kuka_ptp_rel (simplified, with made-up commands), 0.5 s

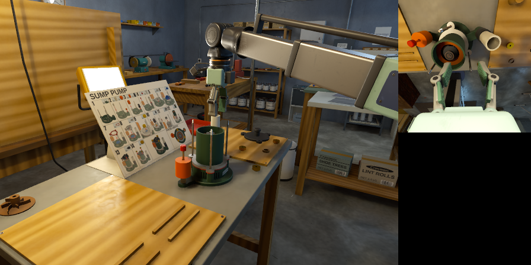R joints 19 101 143 143 0 -101 -19, 741 -243 206, 0 0 -100, 0 -100 0, 57. Torso joints 666. Base. Camera 372 487 406, 49 -81 -32, -86 -52 2

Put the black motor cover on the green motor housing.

PTP_REL {A1 7.97, A2 -2.05, A3 20.3, A4 20.3, A5 -0.21, A6 2.07, A7 -4.72}
GRIP(51.5)
